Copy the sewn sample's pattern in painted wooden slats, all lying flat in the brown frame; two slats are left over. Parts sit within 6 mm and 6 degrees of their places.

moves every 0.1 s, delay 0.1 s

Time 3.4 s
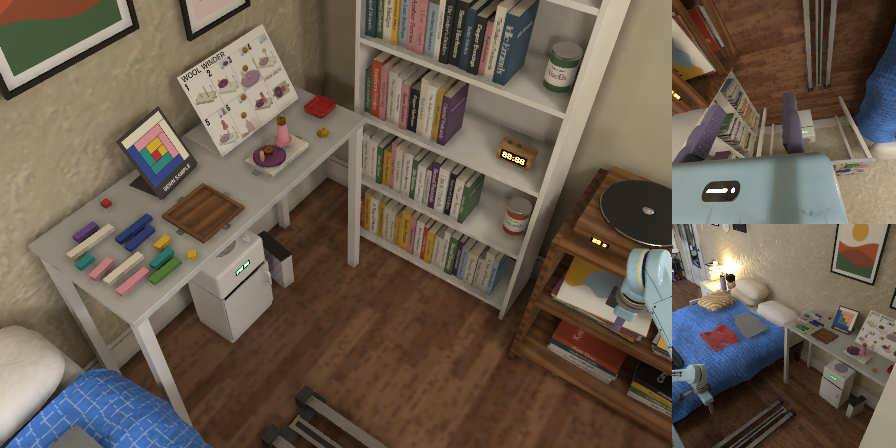C548 R658792437500600500440500420072e671764360

hold
R500499500
R500495500e500495500
R500490500e500489500
R500486500e500484500
R500482500e500481500
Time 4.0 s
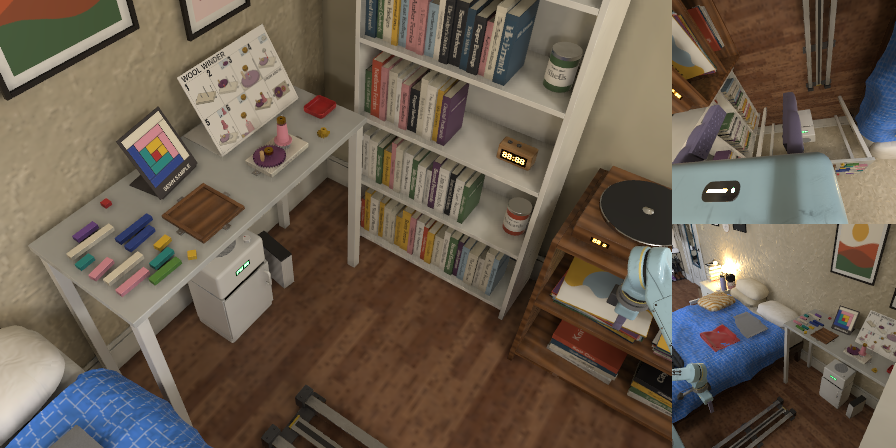C548 R658789437500600500440500420072e671762360

R500477500e500480501
R500473500e499480502
R500476500e499480502
R500480500e500480500
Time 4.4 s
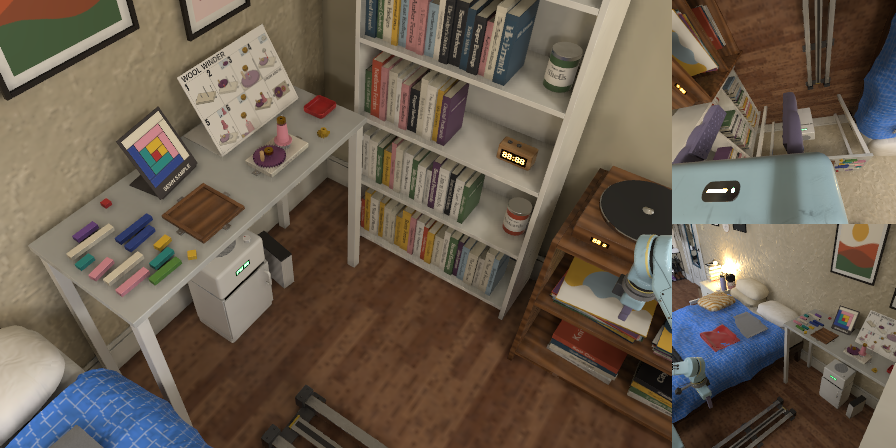C548 R658780437500600500440500420072e671754360

R500481500e500480500
R500479500e500479500
R500480500e500479500
R500479500e500479500
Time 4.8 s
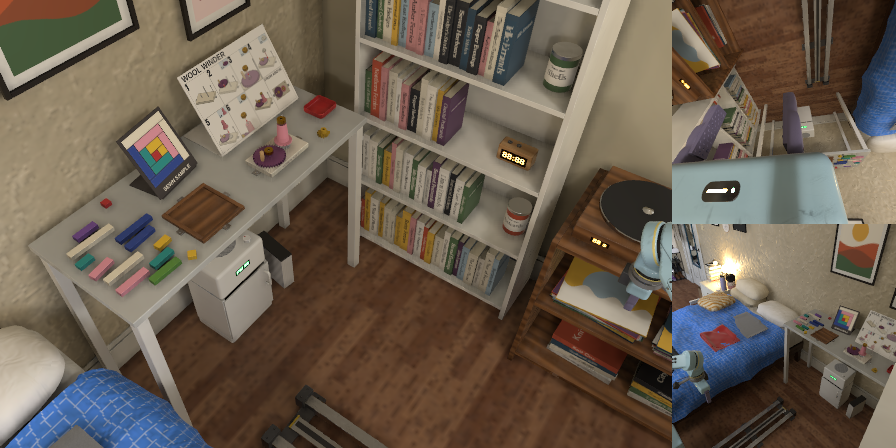C548 R658771437500600500440500420072e671745361

R500480500e500479500
R500479500e500479500
R500481500e500480500
R500480500e500480500
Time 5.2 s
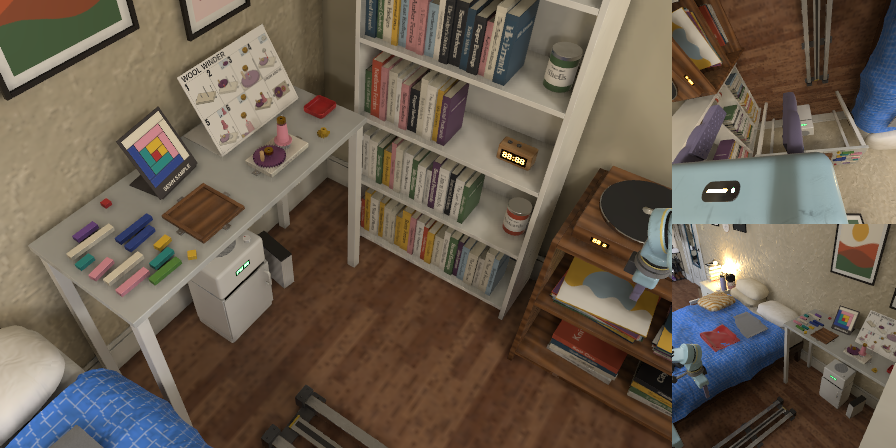C548 R658762437500600500440500420072e671736361

R500478500e500479500
R500480500e500479500
R500480500e500479500
R500480500e500480500
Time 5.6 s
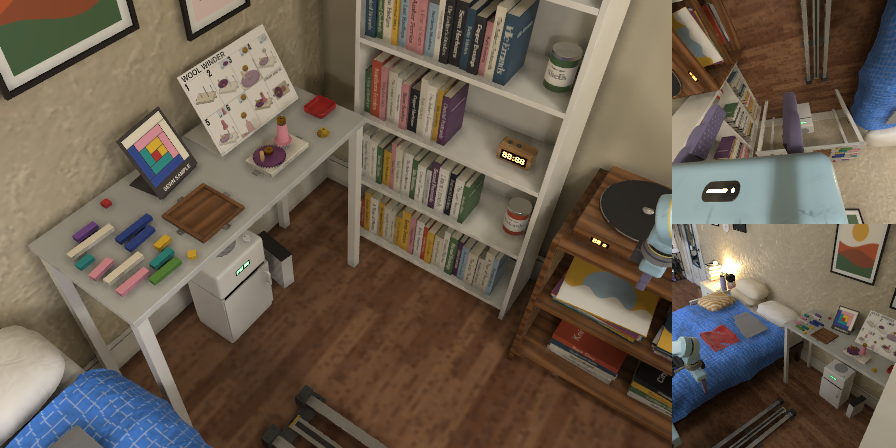C548 R658753437500600500440500420072e671727361

R500480500e500480500
R500480500e500480500
R500480500e500480500
R500480500e500480500
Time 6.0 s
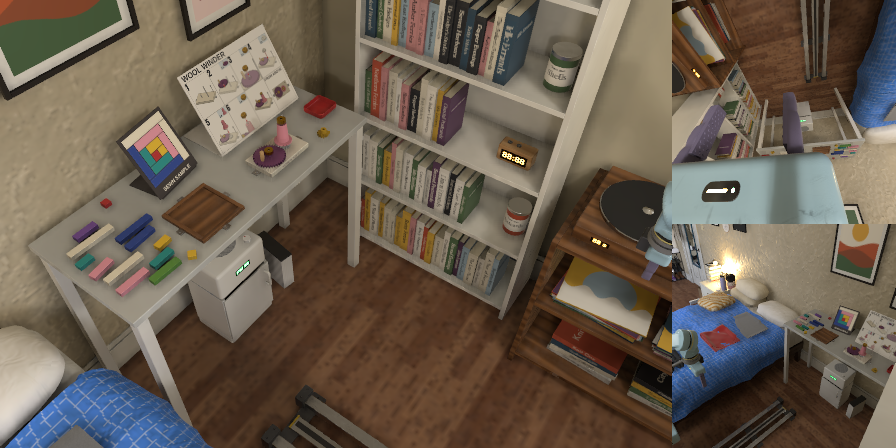C548 R658744437500600500440500420072e671718361

R500480500e500480500
R500481500e500480500
R500484500e501480499
R500488500e501481498
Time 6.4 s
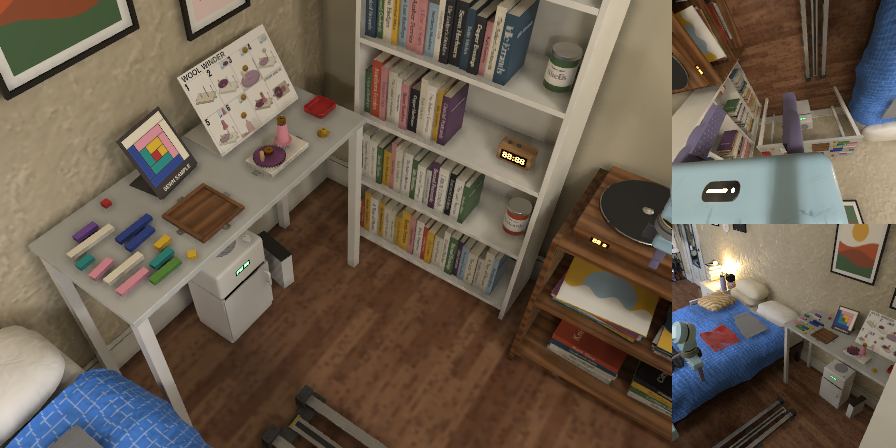C548 R658734437500600500440500420072e671707360

R500493500e501489499
hold
hold
hold
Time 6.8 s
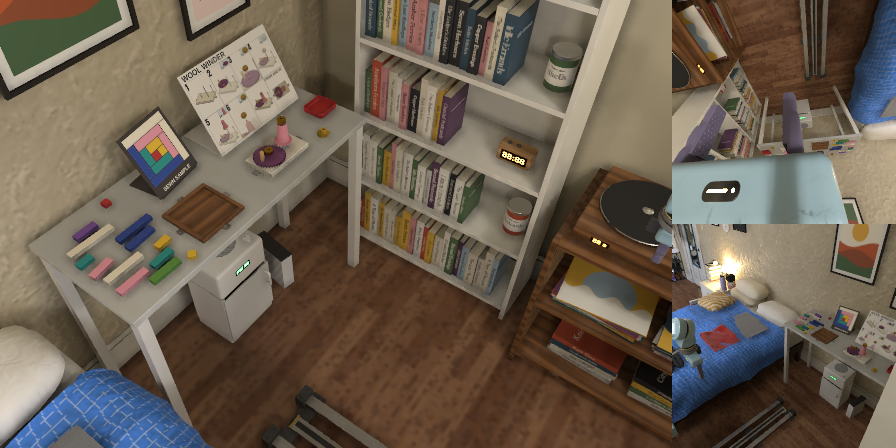C548 R658732437500600500440500420072e671704360

hold
hold
B503500500
B508500500
B513500501
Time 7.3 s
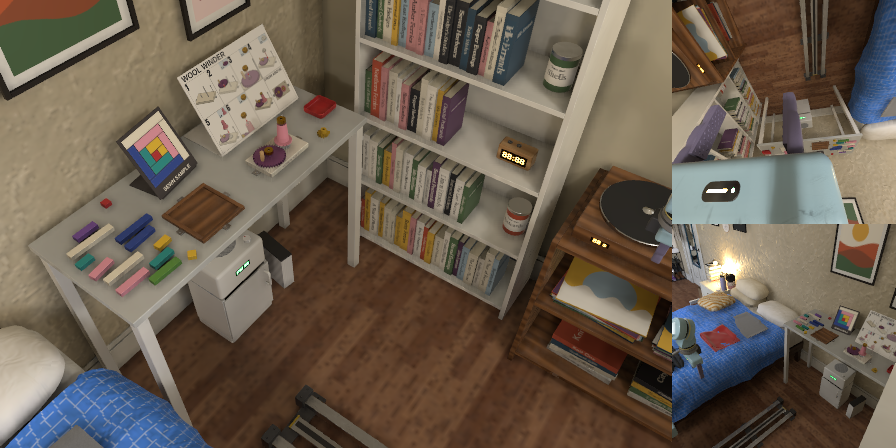C548 R657732437500600500440500420072e671704360

B518500501
B522500501
B527500501
B531500501
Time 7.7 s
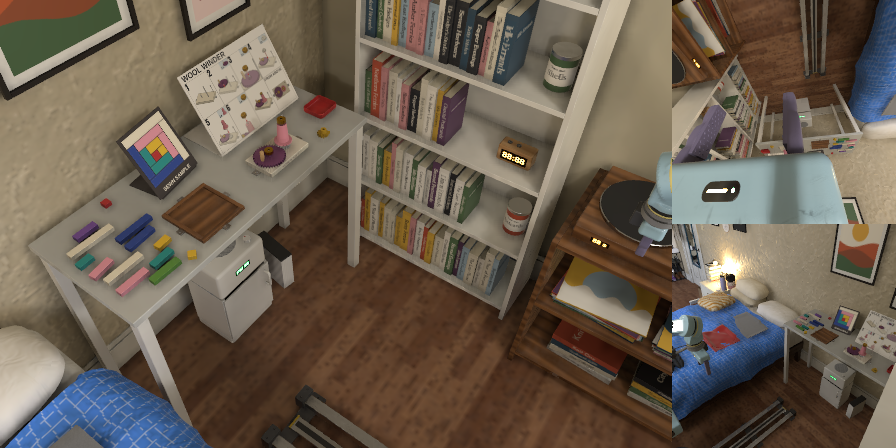C548 R649732443500600500440500420072e662704366

B536500501
B539500502
B542500502
B547499502
